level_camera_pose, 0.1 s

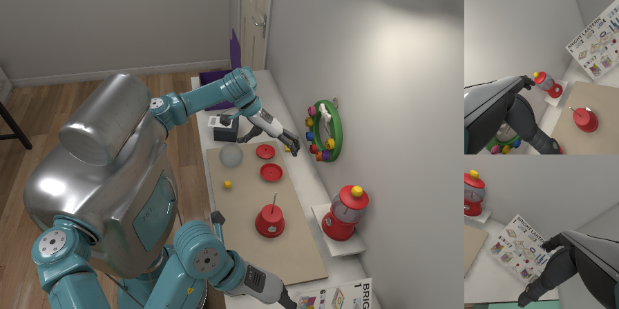R 55 637 184, 0 100 0, 96 0 -29, 96, tips 15 -12 123, 21 106 124, 4 106 125. L 104 650 599, 0 100 0, -96 0 29, 96, tips 15 36 106, 21 -129 108, 4 -130 109. Base. Camera 1051, 0 75 67, 100 0 0
R514659296500600500596500471096t500500500i500500500m500500500 L526663400500600500404500529096t500500500i500500500m500500500 B500500500

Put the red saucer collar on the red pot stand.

L527666402500600499405500530096t500491508i500512510m500511509
